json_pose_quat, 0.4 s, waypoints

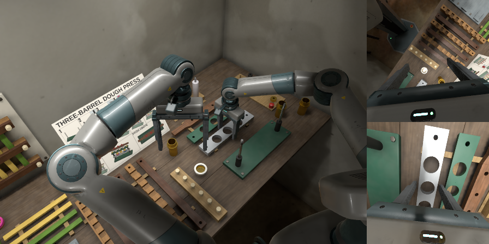R 687 -16 26, 0 0 -100, 90 43 0, 77. L 465 243 311, -19 6 -98, 32 95 0, 128. Base. Camera -39 345 997, 65 -14 -75, -28 -96 -6
{"right": {"position": [0.687, -0.016, 0.026], "rotation": [0.000, -0.535, -0.845, 0.000], "gripper": 0.077}, "left": {"position": [0.465, 0.243, 0.311], "rotation": [0.099, -0.163, -0.982, -0.016], "gripper": 0.128}, "base": [0.000, 0.000, 0.000]}

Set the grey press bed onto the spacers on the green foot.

{"right": {"position": [0.686, -0.017, 0.022]}, "left": {"rotation": [0.099, -0.163, -0.982, -0.017]}}
